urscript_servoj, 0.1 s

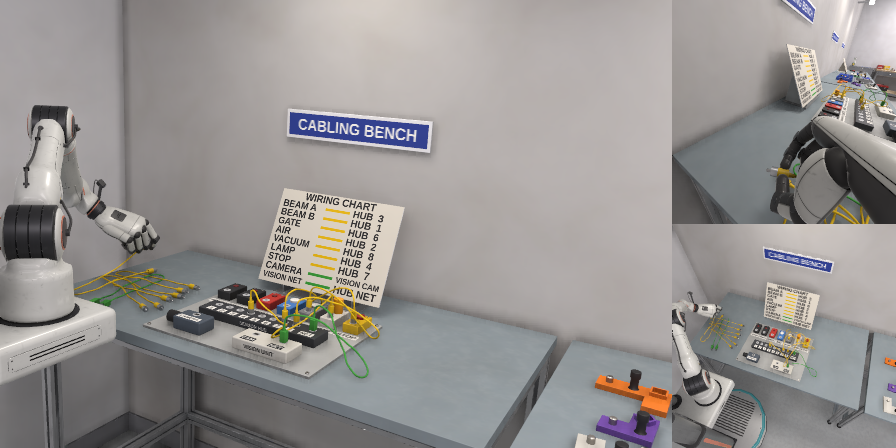R joints -44 50 79 144 -77 3, 698 342 73, 50 6 -87, 25 -96 8, 1, tips 25 50 154, 28 80 157, 9 64 88, -15 61 79, -31 60 71. Torso joints 573. Base. Camera -794 -1199 671, 85 47 -22, 50 -87 6
servoj([-0.7746, 0.8786, 1.3743, 2.5169, -1.3421, 0.0538])
rq_move(254)
set_thumb([0.025, 0.050, 0.154])
set_index([0.028, 0.080, 0.157])
set_middle([0.009, 0.064, 0.088])
set_ring([-0.015, 0.061, 0.079])
set_little([-0.031, 0.060, 0.071])
set_torso([0.573])
set_base([0.000, 0.000, 0.0000])

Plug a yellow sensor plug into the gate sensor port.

servoj([-0.7395, 0.7593, 1.5371, 2.3965, -1.3217, -0.0295])
rq_move(255)
set_thumb([0.027, 0.069, 0.144])
set_index([0.030, 0.061, 0.146])
set_ring([-0.015, 0.062, 0.078])
set_little([-0.031, 0.060, 0.072])
set_base([0.000, 0.000, 0.0001])
